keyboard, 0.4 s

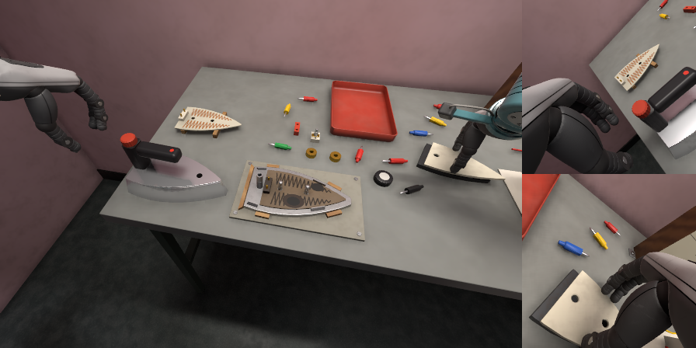R 410 371 351, 5 100 -5, 60 1 80, 55, tips 15 12 125, 24 82 126, 6 81 126. L -285 267 305, 0 100 0, -25 0 -97, 38, tips 15 -20 125, 24 -73 126, 7 -74 126. Base. Camera 1204, 0 77 63, 100 0 0

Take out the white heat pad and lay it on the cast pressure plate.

R> z35 thumb -1 -36 1 index 1 25 0 middle 0 28 2
